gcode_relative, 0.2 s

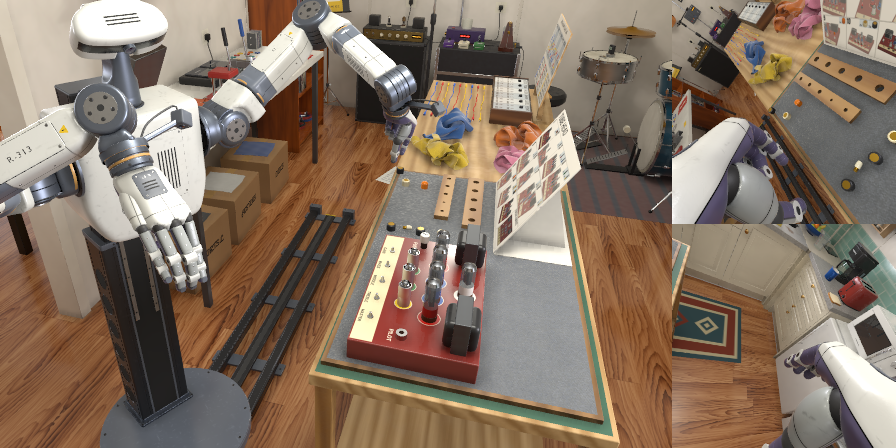R 523 -166 336, 0 0 -100, 100 0 0, 96, tips 15 -12 123, 21 106 124, 4 106 125, -13 107 122, -28 104 102. L 366 536 245, -12 -8 -99, 34 -94 4, 25, tips 15 -19 125, 15 -75 126, 6 -44 74, -10 -40 66, -22 -39 60. Base. Camera 1146 -461 788, -61 61 -51, 70 71 2

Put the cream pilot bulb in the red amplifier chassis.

T2 G91 G1 X9.2 Y16.5 Z-9.5 A0.0 B0.8 C8.1 S24.6
